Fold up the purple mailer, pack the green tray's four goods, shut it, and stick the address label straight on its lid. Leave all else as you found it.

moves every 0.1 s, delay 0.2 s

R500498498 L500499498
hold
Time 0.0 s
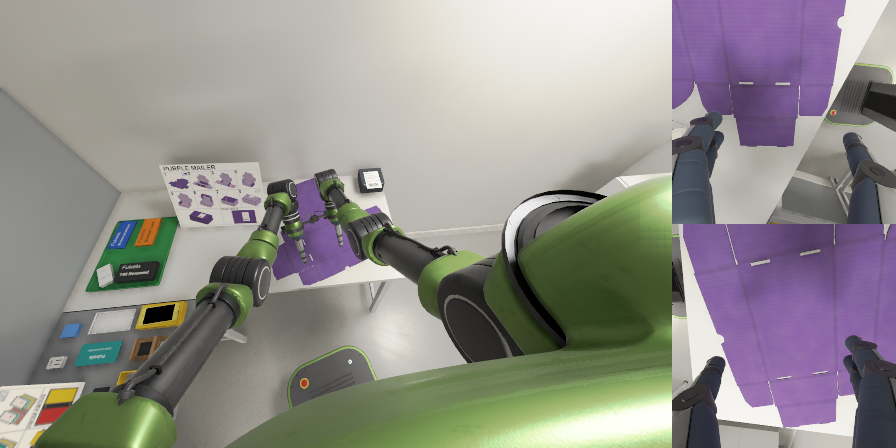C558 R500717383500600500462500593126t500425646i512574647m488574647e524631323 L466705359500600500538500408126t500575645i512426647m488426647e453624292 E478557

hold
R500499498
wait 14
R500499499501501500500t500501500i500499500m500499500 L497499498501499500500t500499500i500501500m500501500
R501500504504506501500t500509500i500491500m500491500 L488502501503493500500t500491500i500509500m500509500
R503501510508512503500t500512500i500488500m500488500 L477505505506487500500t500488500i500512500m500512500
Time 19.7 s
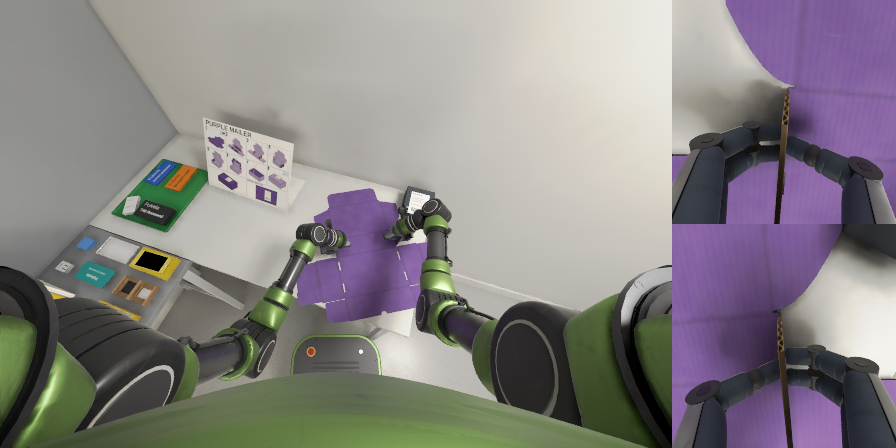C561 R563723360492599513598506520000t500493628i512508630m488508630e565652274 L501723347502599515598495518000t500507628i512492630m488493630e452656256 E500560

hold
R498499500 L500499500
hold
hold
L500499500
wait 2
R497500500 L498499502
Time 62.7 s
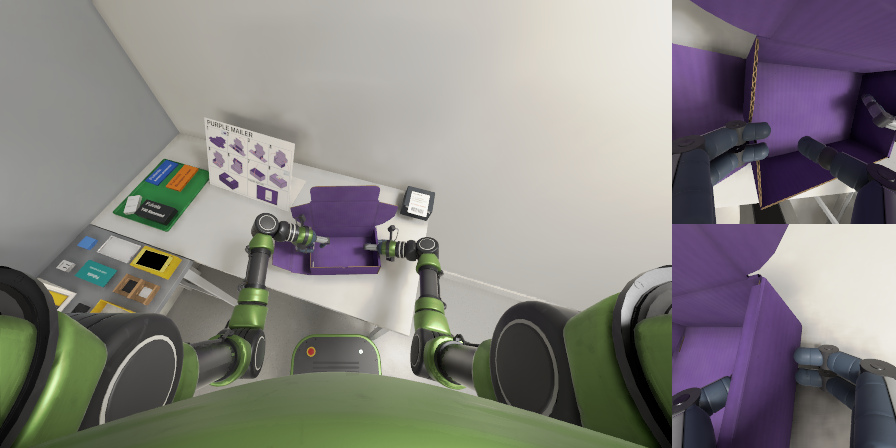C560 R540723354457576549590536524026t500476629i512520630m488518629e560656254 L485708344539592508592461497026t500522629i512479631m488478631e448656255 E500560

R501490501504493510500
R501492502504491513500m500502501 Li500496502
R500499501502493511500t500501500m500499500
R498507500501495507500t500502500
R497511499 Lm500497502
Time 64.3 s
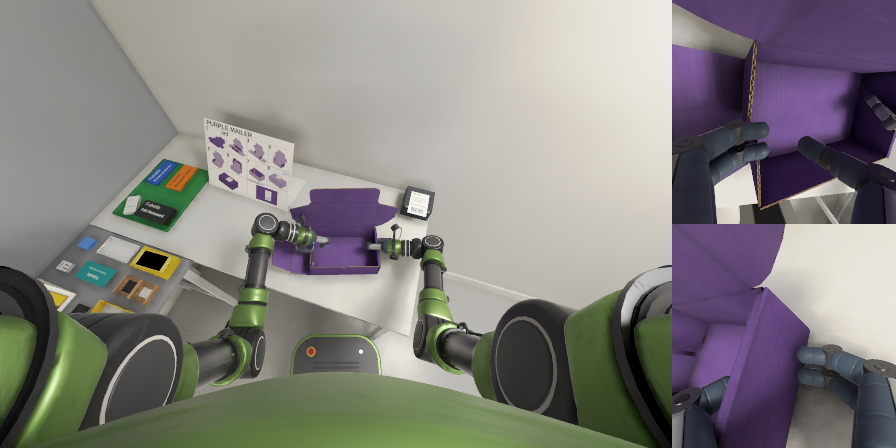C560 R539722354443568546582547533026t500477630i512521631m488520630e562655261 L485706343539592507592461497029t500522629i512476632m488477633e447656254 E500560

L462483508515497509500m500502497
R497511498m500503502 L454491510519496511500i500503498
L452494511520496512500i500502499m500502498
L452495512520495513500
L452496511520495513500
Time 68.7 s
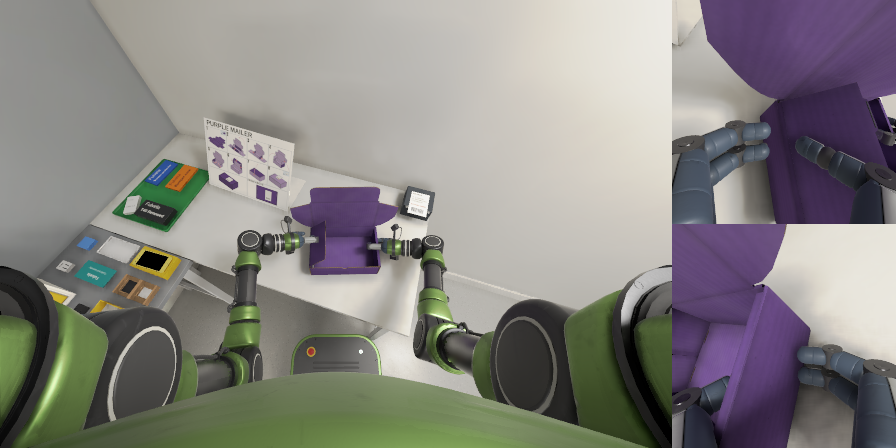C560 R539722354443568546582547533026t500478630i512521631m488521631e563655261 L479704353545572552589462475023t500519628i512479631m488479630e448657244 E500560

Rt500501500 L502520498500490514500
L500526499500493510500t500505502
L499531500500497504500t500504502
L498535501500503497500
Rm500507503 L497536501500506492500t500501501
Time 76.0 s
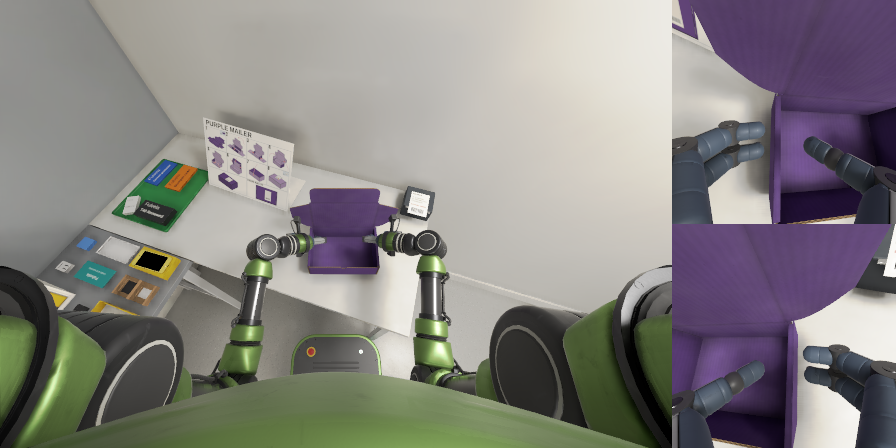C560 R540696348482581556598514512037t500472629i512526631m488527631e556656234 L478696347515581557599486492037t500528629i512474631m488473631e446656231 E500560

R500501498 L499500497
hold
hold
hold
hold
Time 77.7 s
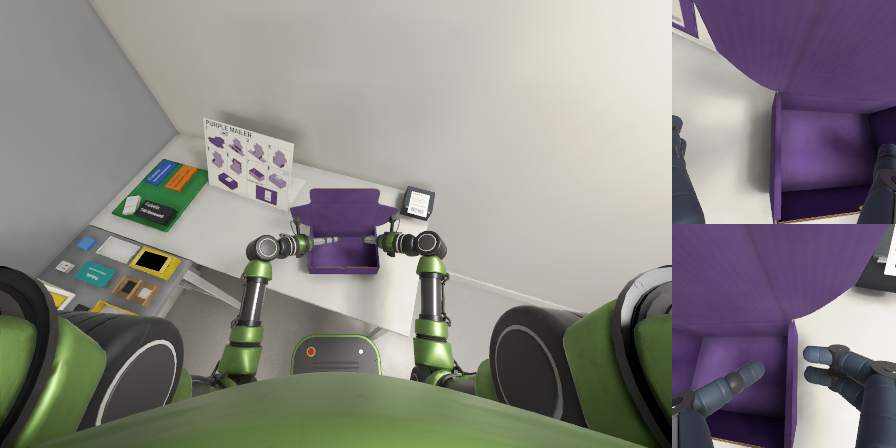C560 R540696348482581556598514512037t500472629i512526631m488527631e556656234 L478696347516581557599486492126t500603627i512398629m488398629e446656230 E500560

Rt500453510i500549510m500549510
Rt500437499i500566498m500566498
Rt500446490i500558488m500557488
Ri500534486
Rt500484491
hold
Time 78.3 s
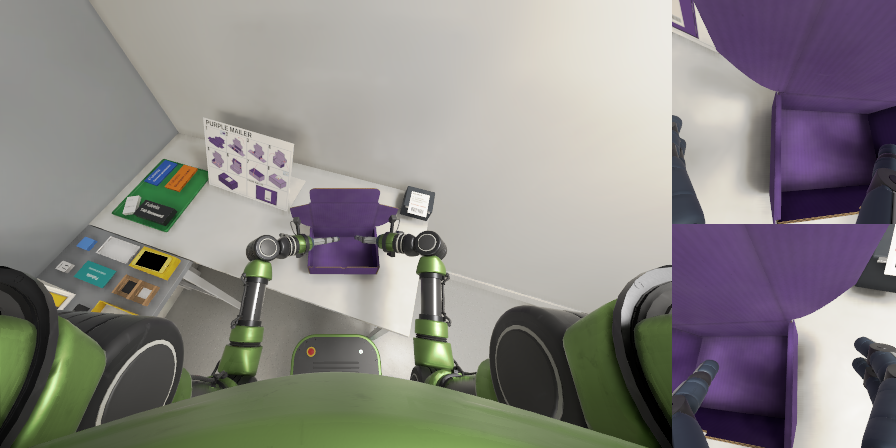C560 R540696348482581556598514512126t500404631i512599631m488598632e556656234 L478696347516581557599486492126t500603627i512398629m488398629e446656230 E500560

hold
R512488497495503500500t500511508i500490506m500490506 L500496499t500491506i500509505m500510506
R525478496491506500500t500513509i500487509m500487509 L498493500501500501500t500487509i500513508m500513508
R539477494489508501500i500487508m500487508 L489491507503502507500i500512508m500512508
R548484493489508501500t500508505i500489507m500489507 L478493514505505513500t500491505i500512507m500511507
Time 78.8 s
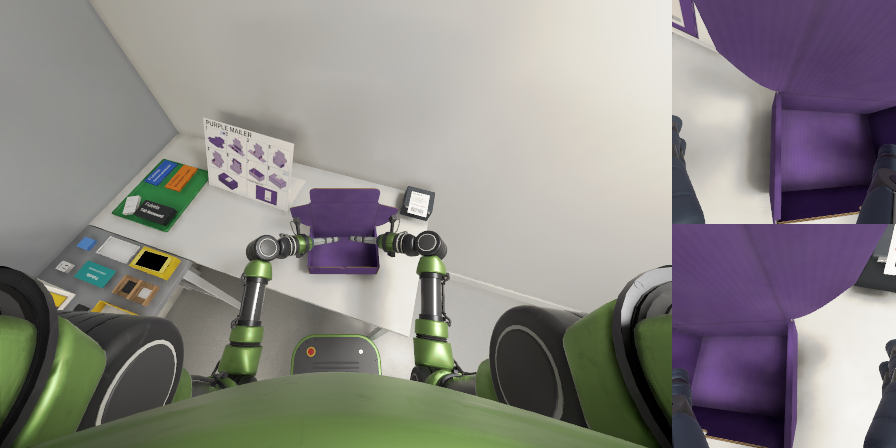C560 R544693348483583553599515509126t500405633i512595634m488594634e556656235 L478695347515581557599487492126t500596632i512405633m488405633e446656230 E500560

R553492491489508501500t500511507i500490506m500489507 L469494520507507518500t500491506i500511508m500511508
R556496491489508500500t500512508i500488508m500488508 L465495521507508521500t500487509i500513509m500514509
R556498491489508500500t500512507i500489507m500489506 L463495520506508522500t500489507i500511507m500513507
R553499491490508500500t500511505i500489505m500488504 L462495520505508522500t500487506i500514505m500514505
R538499493493506500500t500511503i500487503m500487502 L461495519504509521500t500485503i500516502m500514502
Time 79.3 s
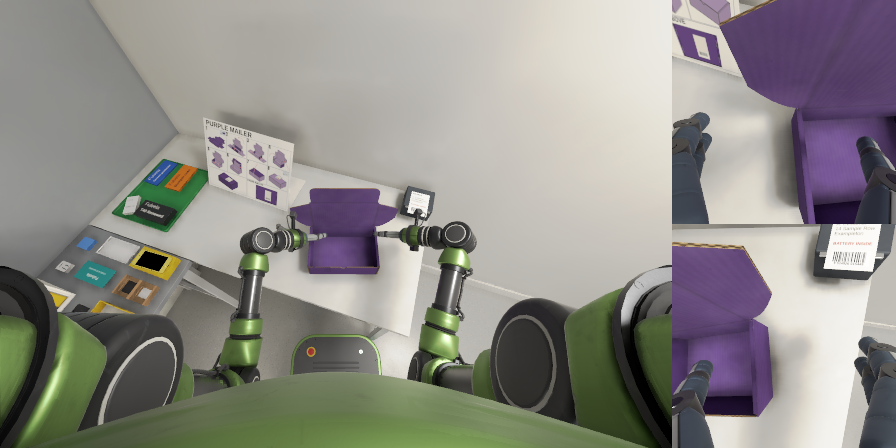C560 R563689345486590542599517496126t500419642i512581643m488579644e557657242 L467693353504578563598508484126t500582642i512419643m488420643e447656236 E500560

R521499496t500511501i500488501m500488501 L461495518503509521500m500512501
R507499498498501499500t500513500i500488500m500488500 L460495517502510521500t500488500i500511500m500511500
Rt500511500i500489500m500489500 L460495516502511521500t500489500i500504500m500509500
Rt500512500i500489500m500489500 L458496515500511521500t500496500i500504500m500504500
Rt500512500i500488500m500489500 L458496514499511521500t500496500i500504500m500504500
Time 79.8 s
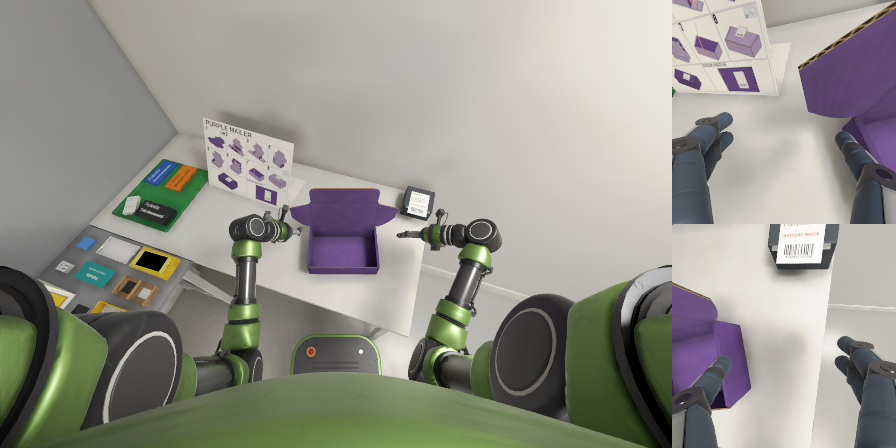C561 R575689343489593536598516489108t500436646i512562647m488560647e558657246 L450691362490573567588538472107t500563646i512439647m488439647e447657245 E500560

Rt500512500i500489500m500489500 L457496514498511521500
Rt500511500i500489500m500489500 L457497512497512520500t500492501i500504501m500506501
Rt500512500i500488500m500489500 L457497511496512520500t500499500i500501500m500501500
Rt500512500i500488500m500489500 L456498510494513519500t500491500i500507500m500507500
Rt500504500i500497500m500497500 L455498509493513519500t500502499i500500499m500498499
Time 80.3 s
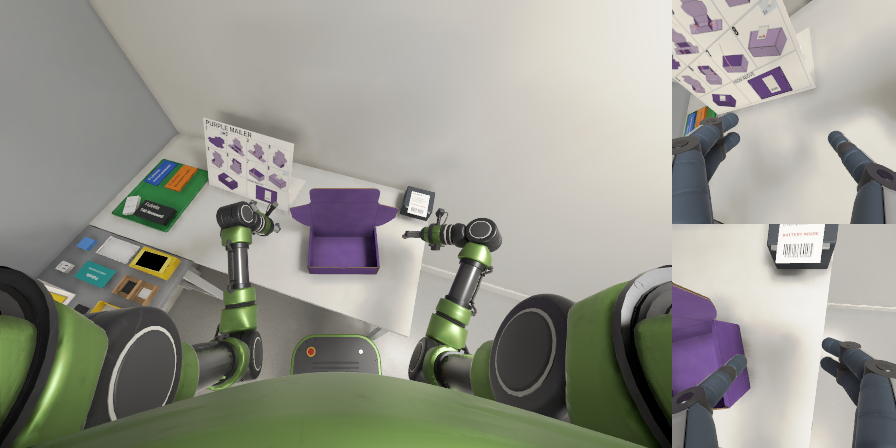C561 R575689343489593536598516489072t500455646i512544647m488543647e558657246 L431690368480570569565562456093t500555646i512444647m488446647e445656254 E500560

Rt500515497i500489498m500488498 L454498508491513518500
Rt500504499i500497499m500497499 L454498506490513517500
Rt500516497i500487498m500488498 L454499505489512516500
Rt500496501i500501501m500503501 L453500503488512516500
Rm500503501 L453500501487512515500
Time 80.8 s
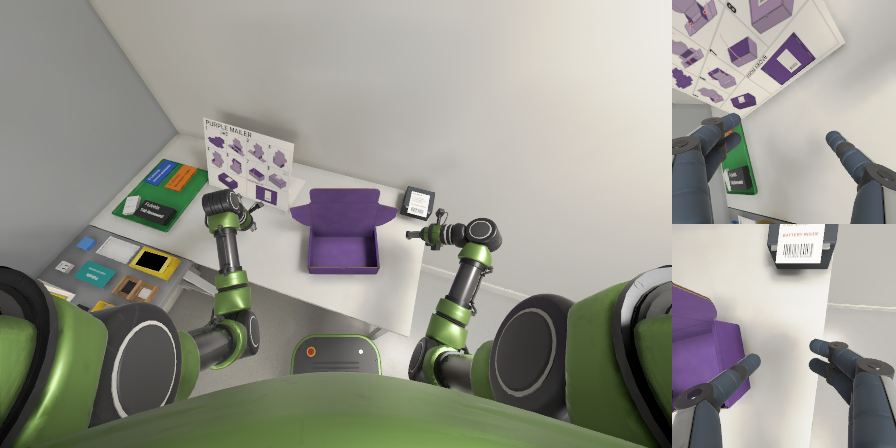C561 R575689343489593536598516489047t500469644i512533646m488532646e559657246 L411690372475572565537569438095t500556645i512445646m488444646e441654265 E500560

L452500499486513514500
L452500498485512513500
L451501496483512512500
Ri500501500 L451501494482511511500
L452502492481511510500
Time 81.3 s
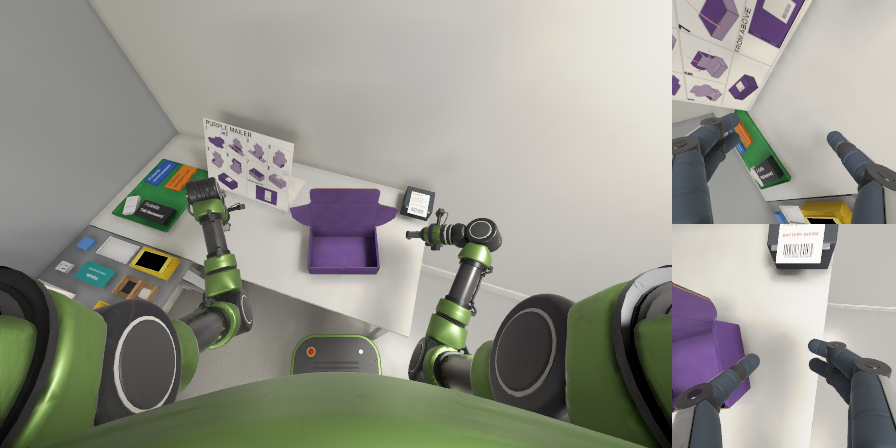C561 R575689343489593536598516489053t500464645i512535647m488535647e559657246 L393690372471578556513561422095t500557645i512444646m488444646e435650275 E500560

L452502489481510509500
L453503487480510507500
L453503485479509506500
L454503483478508505500
L455504481478507504500
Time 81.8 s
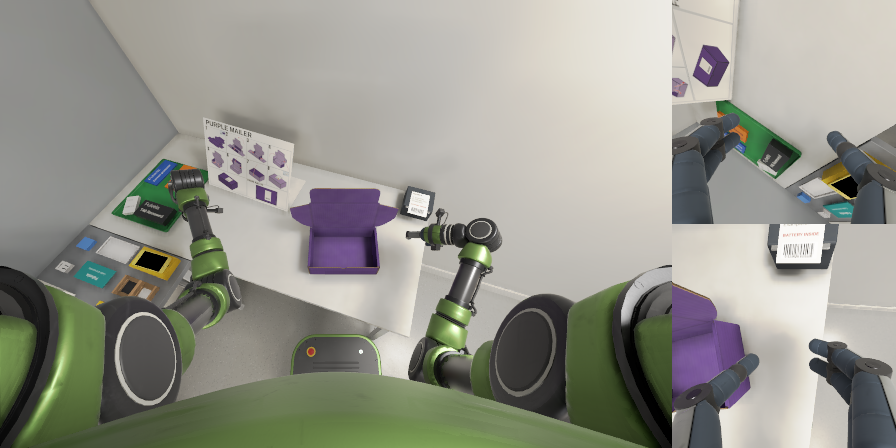C561 R575689343489593536598516489054t500464645i512535647m488535647e559657246 L373692368468587538493537408095t500557645i512444646m488444646e427644286 E500560

L457504479477506503500
L460504479478505502500
L472502484485504501500
L485500490492502500500
hold
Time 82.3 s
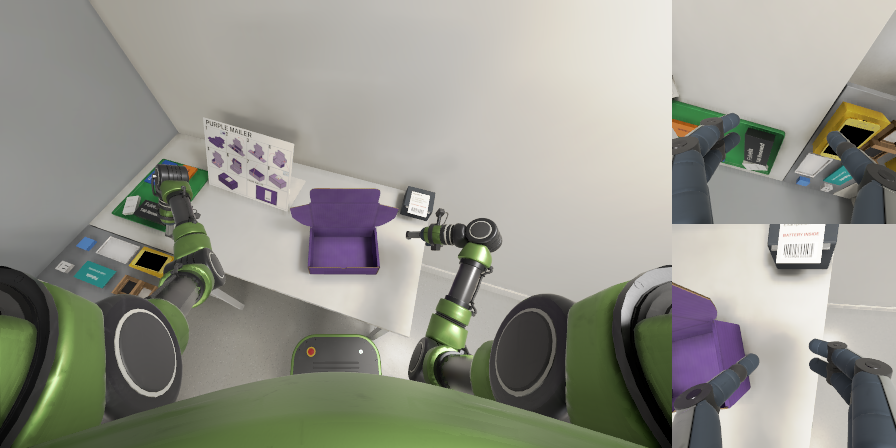C561 R575689343489593536598516489054t500464645i512535647m488535647e559657246 L355694359467594512482506402095t500557645i512444646m488444646e418635295 E500560

hold
hold
R501500499
hold
hold
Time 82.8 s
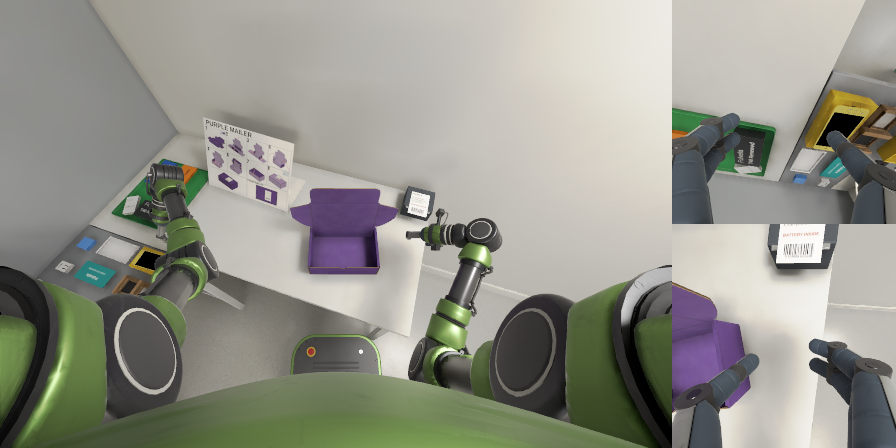C561 R575689343489593536598516489054t500464645i512535647m488535647e559657246 L352694358467594508481502402095t500557645i512444646m488444646e417635296 E500560

hold
hold
R501499499
L501498499
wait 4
B501506498
B502515495
B502527492
B503537489
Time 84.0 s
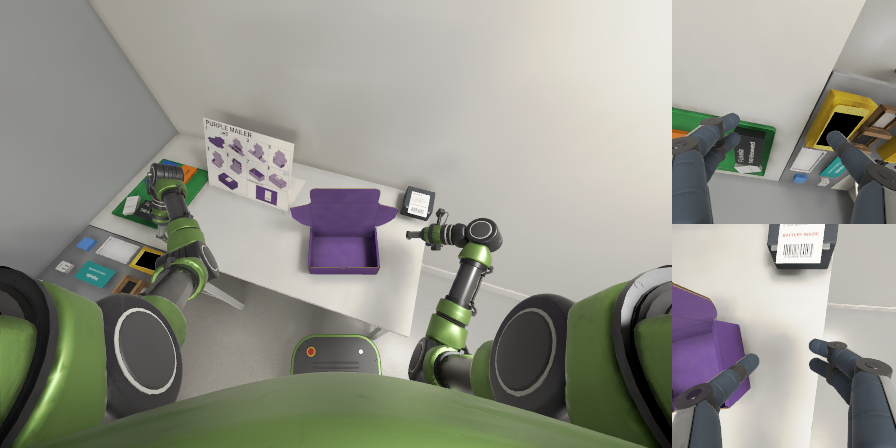C561 R574689343489593536598516489054t500464645i512535647m488535647e557657246 L351693358467594508481502402095t500557645i512444646m488444646e415635296 E500560

L495503499 B505546486
B506552484
B506557483
B506559482
B507560481
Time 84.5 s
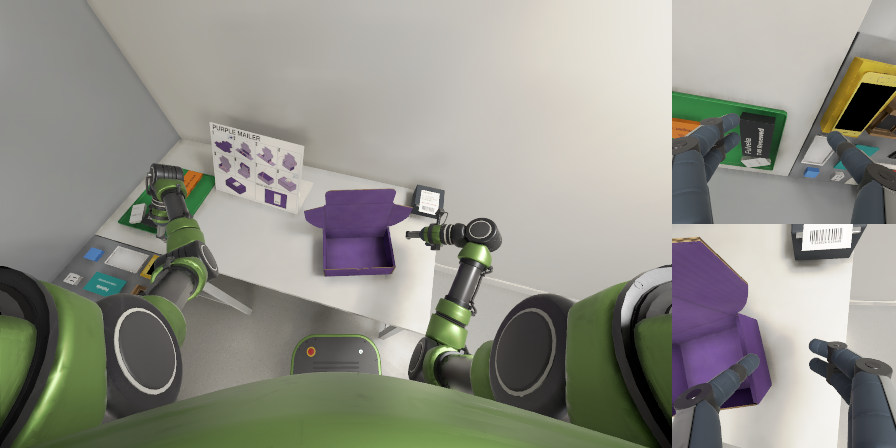C561 R575689343489593536598516489054t500464645i512535647m488535647e559657246 L352694358467594508481502402095t500557645i512444646m488444646e417635296 E500560

B507559482
B506555483
B505549485
B504542487
B504533490
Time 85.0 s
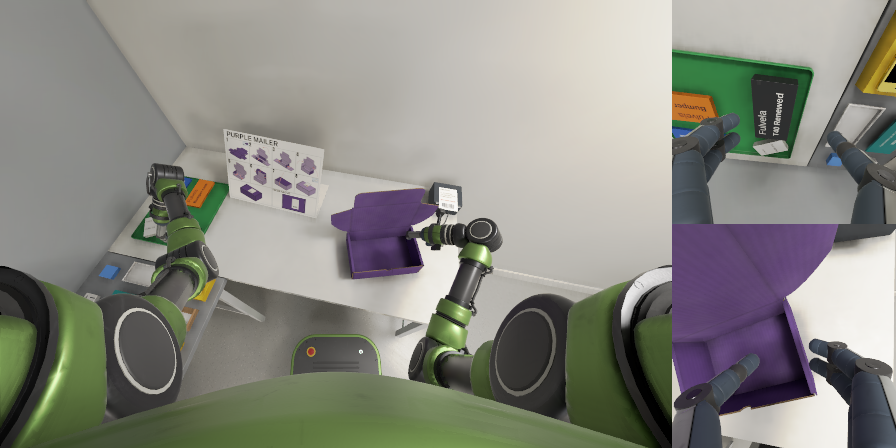C561 R576689343489593536598515489054t500464645i512535647m488535647e557657246 L353695358468594508481502402095t500557645i512444646m488444646e416635296 E500560

B503523493
B501512497
hold
hold
hold
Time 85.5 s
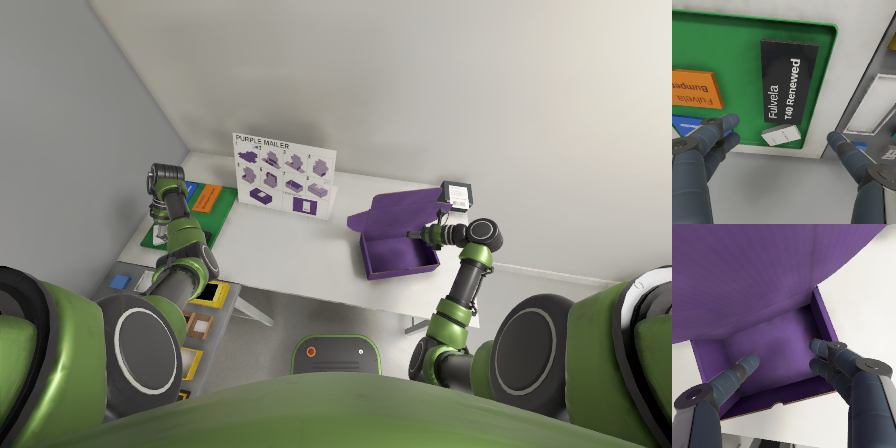C561 R576689342489593536598515489054t500464645i512535647m488535647e561657245 L354695358468594508481502402095t500557645i512444646m488444646e419635295 E500560

hold
hold
L498522500500500502500
L498543500500499504500
L500556500500499505500
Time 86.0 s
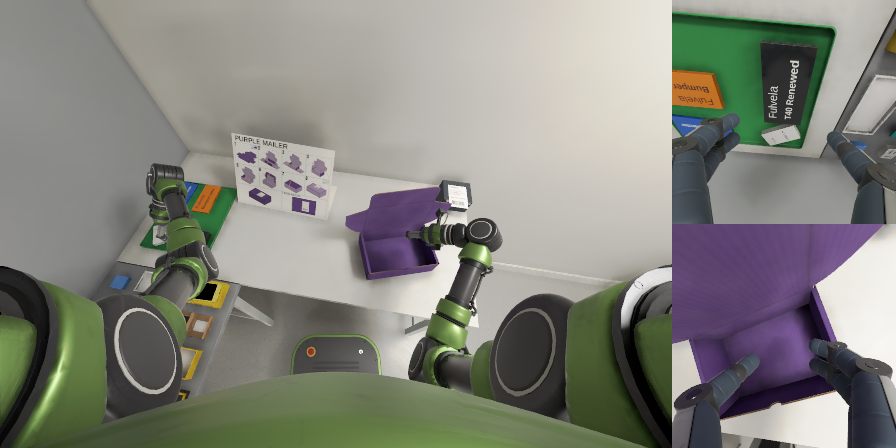C561 R575689343489593536598516489054t500464645i512535647m488535647e559657246 L352696358467594508481502402095t500557645i512444646m488444646e417634296 E500560

L500555500501499504500
L501546500501500503500
L501535499
L501521498
hold
